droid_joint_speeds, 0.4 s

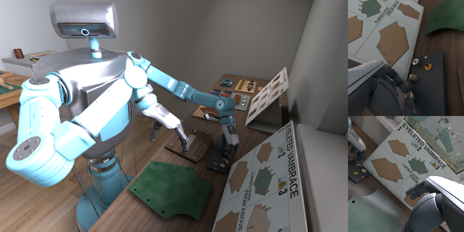R joints 90 39 -62 124 56 -104 71, 499 -143 203, 1 0 -100, 100 0 1, 96, tips 15 -12 123, 21 106 124, 4 106 125. L joints 69 19 -47 62 61 -65 -22, 660 117 19, 0 0 -100, -66 75 0, 5, tips 18 -32 107, 18 -59 108, 7 -44 65. Torso joints 230. Base. Camera 719 -563 569, -37 79 -49, 90 44 1

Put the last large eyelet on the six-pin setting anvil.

[0.00, 0.00, 0.00, 0.00, 0.00, 0.00, 0.00, 0.00, 0.000, 0.000, 0.000, 0.000, 0.000, 0.000, 0.000, 0.000, 0.000, 0.00, 0.00, 0.00, 0.00, 0.00, 0.00, 0.00, 0.86, 0.000, 0.010, 0.000, -0.003, -0.019, 0.000, 0.000, 0.001, 0.011, 0.000, 0.000, 0.000, 0.000]
